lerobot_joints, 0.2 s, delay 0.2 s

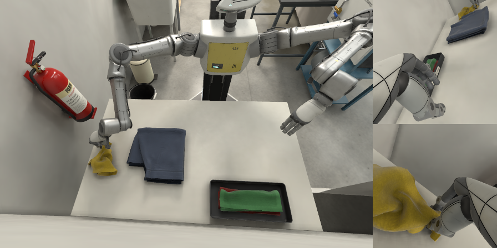R joints 92 79 -121 82 73 -69 116, 640 -684 19, 0 -2 -100, 4 -100 2, 1, tips 16 37 135, 26 53 135, 9 55 136, -11 52 132. L joints 124 86 -111 119 119 -38 -3, 595 241 223, 7 -8 -99, -63 77 -10, 40, tips 14 -23 134, 25 -79 135, 7 -79 135, -11 -79 131. Torso joints 554. Base. Camera 984 -165 919, -48 -6 -87, -5 100 -4
{"right_j1.pos": 92.2, "right_j2.pos": 78.8, "right_j3.pos": -120.6, "right_j4.pos": 82.3, "right_j5.pos": 73.4, "right_j6.pos": -68.7, "right_j7.pos": 116.2, "right_grip.pos": 1, "right_thumb_x.pos": 16.2, "right_thumb_y.pos": 36.8, "right_thumb_z.pos": 134.8, "right_index_x.pos": 26.0, "right_index_y.pos": 53.3, "right_index_z.pos": 135.5, "right_middle_x.pos": 8.5, "right_middle_y.pos": 55.2, "right_middle_z.pos": 135.7, "right_ring_x.pos": -11.3, "right_ring_y.pos": 51.7, "right_ring_z.pos": 131.7, "left_j1.pos": 123.7, "left_j2.pos": 85.5, "left_j3.pos": -110.7, "left_j4.pos": 119.1, "left_j5.pos": 118.9, "left_j6.pos": -37.9, "left_j7.pos": -3.1, "left_grip.pos": 38, "left_thumb_x.pos": 14.0, "left_thumb_y.pos": -22.6, "left_thumb_z.pos": 134.0, "left_index_x.pos": 24.6, "left_index_y.pos": -78.6, "left_index_z.pos": 135.3, "left_middle_x.pos": 6.6, "left_middle_y.pos": -78.7, "left_middle_z.pos": 134.9, "left_ring_x.pos": -11.2, "left_ring_y.pos": -79.1, "left_ring_z.pos": 131.3, "t1.pos": 554.4, "forward.pos": 0.0, "left.pos": 0.0, "turn_left.pos": 0.0}

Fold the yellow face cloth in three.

{"right_j1.pos": 96.9, "right_j2.pos": 80.5, "right_j3.pos": -121.3, "right_j4.pos": 84.9, "right_j5.pos": 74.1, "right_j6.pos": -71.5, "right_j7.pos": 114.4, "right_grip.pos": 0, "right_thumb_x.pos": 20.1, "right_thumb_y.pos": 71.3, "right_thumb_z.pos": 119.8, "right_index_x.pos": 19.5, "right_index_y.pos": 34.1, "right_index_z.pos": 126.4, "right_middle_x.pos": 6.1, "right_middle_y.pos": 44.5, "right_middle_z.pos": 130.1, "right_ring_x.pos": -11.3, "right_ring_y.pos": 51.6, "right_ring_z.pos": 131.7, "left_j1.pos": 123.8, "left_j2.pos": 85.6, "left_j3.pos": -110.7, "left_j4.pos": 119.2, "left_j5.pos": 118.9, "left_j6.pos": -37.9, "left_j7.pos": -3.1, "left_grip.pos": 38, "left_thumb_x.pos": 14.3, "left_thumb_y.pos": -22.3, "left_thumb_z.pos": 134.0, "left_index_x.pos": 24.5, "left_index_y.pos": -78.6, "left_index_z.pos": 135.2, "left_middle_x.pos": 6.5, "left_middle_y.pos": -78.7, "left_middle_z.pos": 134.9, "left_ring_x.pos": -11.1, "left_ring_y.pos": -79.2, "left_ring_z.pos": 131.3, "t1.pos": 554.3, "forward.pos": 0.1, "left.pos": 0.0, "turn_left.pos": 0.0}
